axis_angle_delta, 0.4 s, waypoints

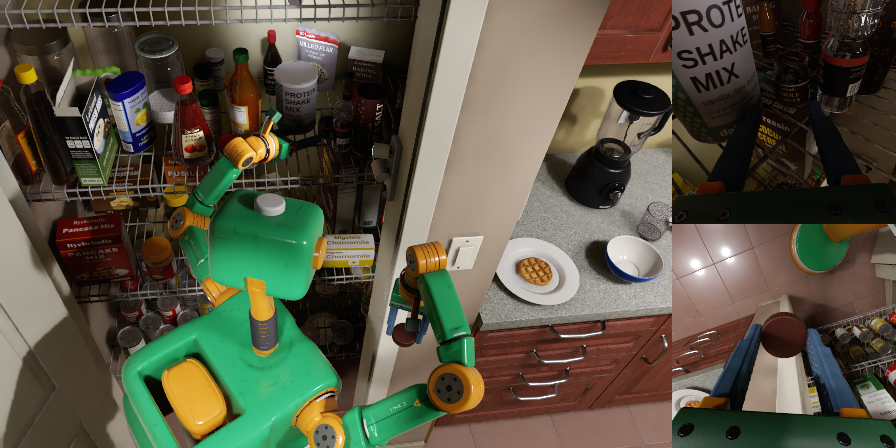R 302 -92 1266, -1 1 -100, -59 81 1, 45. L 449 443 1321, 92 21 -32, 23 -97 2, 48. Camera -189 -448 2213, 43 51 -74, 80 -60 5

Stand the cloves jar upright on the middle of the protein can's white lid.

right position: 0.0 0.0 0.0; gripper: 3.6
left position: 4.3 -0.1 -0.9; rotation: 0.58 0.02 0.81 0.6
